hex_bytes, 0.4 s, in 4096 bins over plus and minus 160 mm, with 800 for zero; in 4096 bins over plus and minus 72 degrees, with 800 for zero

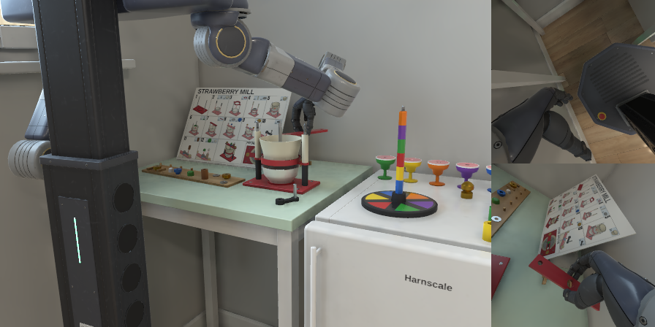R 184 233 1453, 1 100 0, -55 1 83, 25, tips 16 27 125, 24 66 125, 6 66 126, -10 41 57, -22 41 52. L -412 640 1163, -23 74 -63, -26 -67 -70, 96, tips 15 12 123, 21 -106 124, 4 -106 125, -13 -107 122, -28 -104 102. Base. Camera 1218, -1 23 97, 100 3 0

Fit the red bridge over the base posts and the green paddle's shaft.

9C16875BD7FF8029C9E588008008008008008008008008007F48177FB7FA80A7F0800800800800800800000800800800800800800800800800800800800800800800800800800
